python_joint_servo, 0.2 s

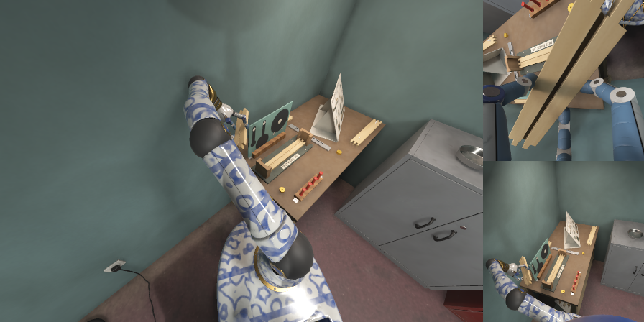R joints -36 50 -42 61 -2 88 -69, 589 20 277, -13 -55 -83, 26 79 -56, 58, tips 0 -48 147, 26 17 145, -27 17 145. Torso joints 520. Base. Camera 14 134 779, 61 -14 -78, -22 -97 0
arm.servo_j([-0.627, 0.870, -0.731, 1.071, -0.033, 1.529, -1.206])
arm.gripper.move(0.058)
arm.move_thumb(0.000, -0.048, 0.147)
arm.move_index(0.026, 0.017, 0.145)
arm.move_middle(-0.027, 0.017, 0.145)
torso.move(0.520)
base.move(0.000, 0.000, 0.000)

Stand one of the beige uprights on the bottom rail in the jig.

arm.servo_j([-0.642, 0.864, -0.759, 1.089, -0.200, 1.585, -1.378])
arm.gripper.move(0.043)
arm.move_thumb(0.000, -0.026, 0.143)
arm.move_index(0.024, 0.002, 0.142)
arm.move_middle(-0.026, 0.005, 0.143)
